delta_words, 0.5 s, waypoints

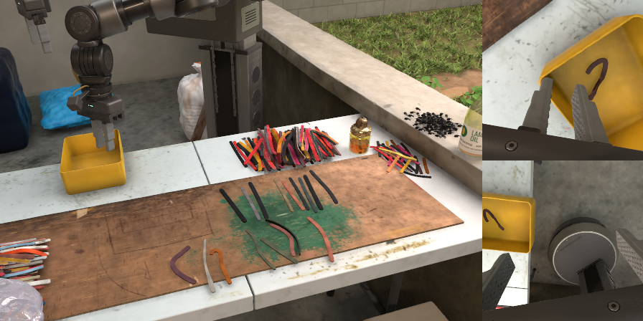R -546 301 1142, 0 100 0, -59 0 81, 110. L -355 496 926, -5 100 -7, -86 0 51, 22. Camera 616, -2 52 86, 100 4 0

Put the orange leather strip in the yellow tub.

R right 0 L right 134 down 16 near 141 tipnear 9 ccw 20 tipleft 3
